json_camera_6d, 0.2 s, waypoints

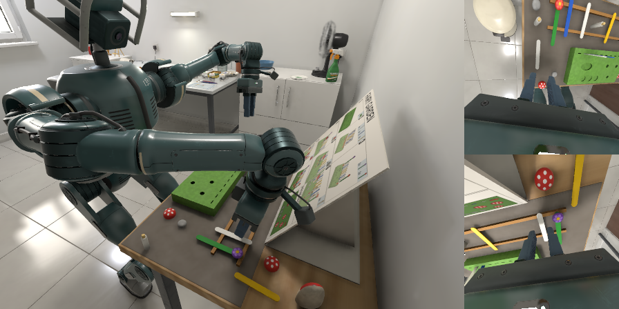R 24 153 462, -24 75 61, -43 49 -76, 23. L 63 -153 800, -2 96 29, -54 23 -81, 24. Base. Camera 432, 0 -84 -54
{"right": {"position": [0.024, 0.153, 0.462], "rotation": [0.871, 0.446, -0.205, -0.428, 0.486, -0.762], "gripper": 0.023}, "left": {"position": [0.063, -0.153, 0.800], "rotation": [0.843, 0.169, -0.511, -0.538, 0.234, -0.810], "gripper": 0.024}, "base": [0.000, 0.000, 0.000]}

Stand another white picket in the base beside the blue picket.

{"right": {"position": [0.024, 0.156, 0.462], "rotation": [0.871, 0.446, -0.205, -0.428, 0.486, -0.762], "gripper": 0.023}, "left": {"position": [0.063, -0.153, 0.800], "rotation": [0.843, 0.170, -0.511, -0.538, 0.233, -0.810], "gripper": 0.024}, "base": [0.000, 0.000, 0.000]}
